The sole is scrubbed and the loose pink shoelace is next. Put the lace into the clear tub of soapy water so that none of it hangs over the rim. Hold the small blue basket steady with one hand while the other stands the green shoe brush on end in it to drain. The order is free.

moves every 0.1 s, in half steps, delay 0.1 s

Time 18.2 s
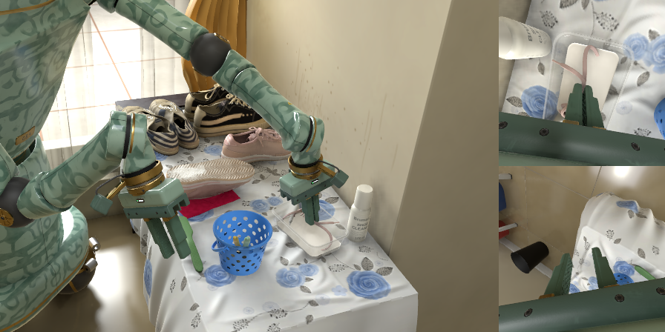C533 R481681456541587473429548551030e405680485 L548714524521598500419518444002e487643574

L496526503
hold
L499498502
hold
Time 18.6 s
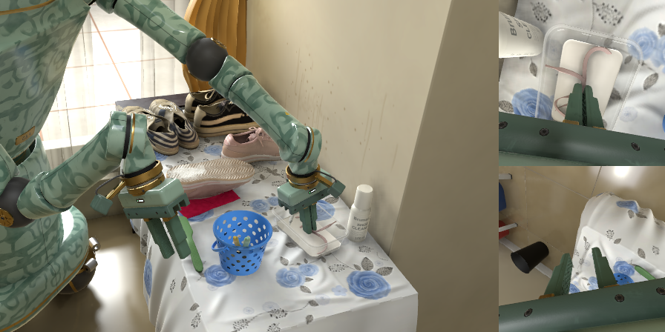C533 R481681456541587473429549551030e405680485 L548718525521598500419518444002e486644573

hold
L488502497500514500500
L479504493500524500500
L481504493499520502500
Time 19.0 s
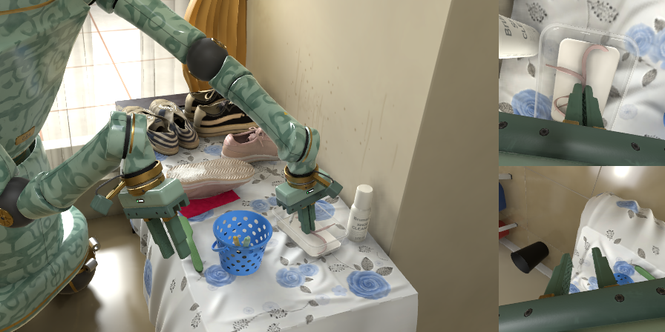C533 R481681456541587474429548551030e405680485 L546718524521598499414518452002e486646575

hold
hold
hold
hold
